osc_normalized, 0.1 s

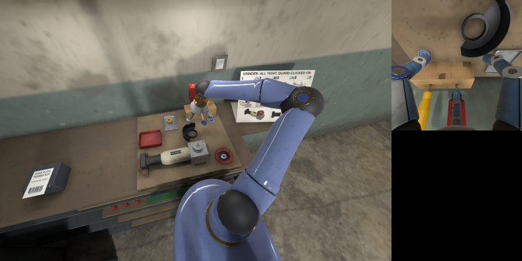R 562 -17 109, 34 1 -94, 48 86 18, 108, tips 0 -63 146, 54 31 146, -52 30 146. Base. Head -14 52. Camera 13 132 695, 60 -15 -78, -25 -97 0

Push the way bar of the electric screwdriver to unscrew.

[0.004, 0.002, 0.000, 0.000, 0.000, 0.000, -0.55, 0.000, 0.000, 0.000, 0.000, 0.000, 0.000, 0.000, 0.000, 0.000, 0.000, 0.000, 0.000, 0.000, 0.000]
